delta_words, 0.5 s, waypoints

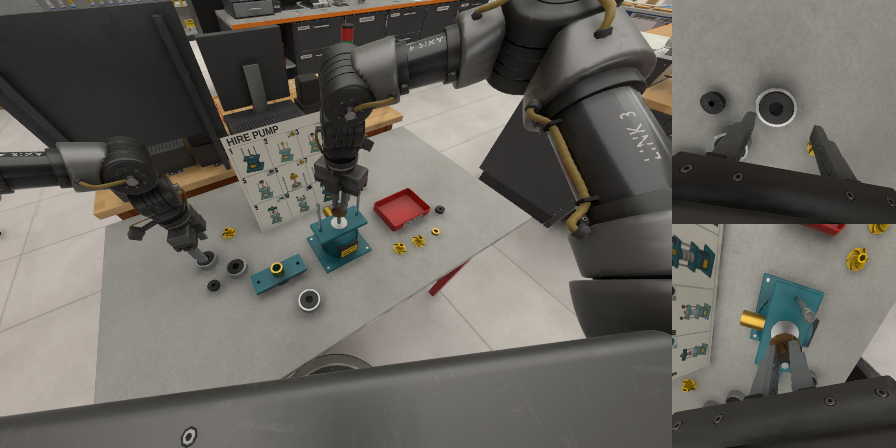R 10 420 385, 0 100 0, 87 0 -50, 14. L -379 544 334, 0 100 1, -33 -1 94, 67. Base. Head -6 53. Camera 608, 0 79 61, 100 0 0

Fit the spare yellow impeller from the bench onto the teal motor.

R right 13 up 71 away 9 tipaway 0 close 7 L right 25 up 6 away 83 cw 8 close 36 B500500500 E495499
